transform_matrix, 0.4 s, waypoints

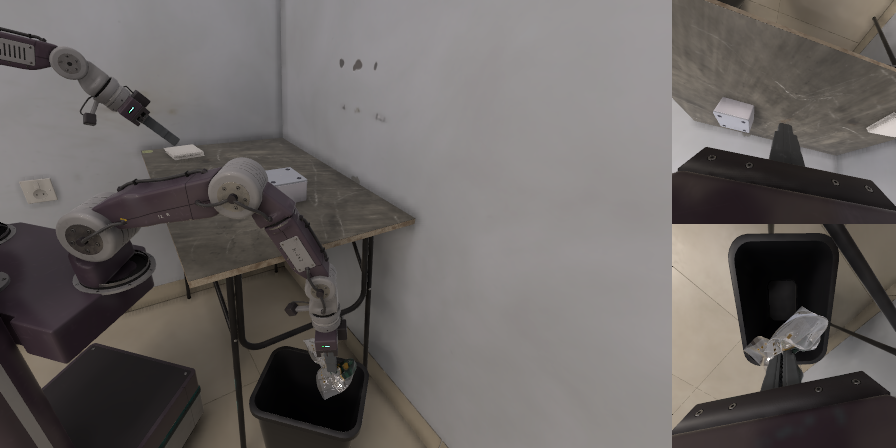R 160 -638 482, 3 -13 -99, 98 21 0, 2. L 406 -104 919, 53 -45 -72, 64 77 0, 0. Camera -386 -733 1184, 86 17 -48, 23 -97 6
right matrix: -0.212 0.977 0.032 0.160 0.967 0.215 -0.134 -0.638 -0.138 0.002 -0.990 0.482; gripper: 0.002
left matrix: -0.551 0.644 0.531 0.406 0.460 0.765 -0.451 -0.104 -0.697 -0.004 -0.717 0.919; gripper: 0.000

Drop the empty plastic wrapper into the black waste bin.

right matrix: -0.212 0.977 0.032 0.160 0.967 0.215 -0.134 -0.637 -0.138 0.002 -0.990 0.482; gripper: 0.042
left matrix: -0.551 0.644 0.531 0.406 0.459 0.765 -0.451 -0.104 -0.697 -0.005 -0.717 0.919; gripper: 0.040
